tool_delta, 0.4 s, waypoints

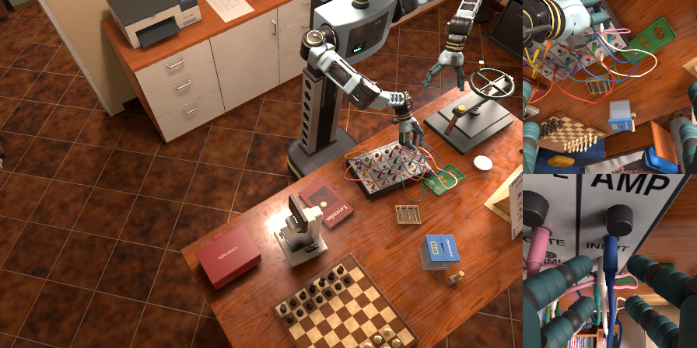R 596 1414 998, 36 77 -53, 83 0 56, 24, tips 19 -20 131, 19 20 131, -19 20 131, -19 -20 131. L 645 1120 1075, -8 90 -43, 98 0 -19, 112, tips 19 66 131, 19 -66 131, -19 -66 131, -19 66 131. Base. Camera 2265, -5 85 52, 100 6 0

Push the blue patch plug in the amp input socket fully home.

R501500500500500500479t500513497i500490497m500500500r500500500 L500500500t500500500i500500500m500500500r500499500 B500500500
